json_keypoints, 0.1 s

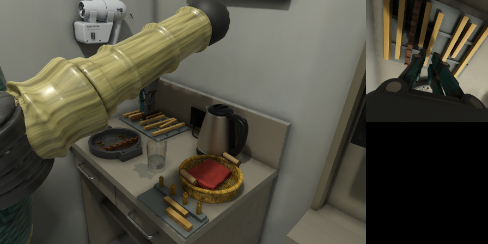R 806 94 85, -2 0 -100, -25 -97 0, 16. Base. Camera -60 -589 528, 79 45 -42, 51 -86 5
{"arm": {"points": [808.5, 93.6, 204.7, 811.0, 111.3, 84.6, 801.8, 76.0, 84.7]}, "base": [0.0, 0.0, 0.000]}

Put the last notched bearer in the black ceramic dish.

{"arm": {"points": [839.7, 122.7, 203.4, 843.6, 140.7, 83.4, 834.5, 105.4, 83.4]}, "base": [0.1, 0.0, 0.000]}
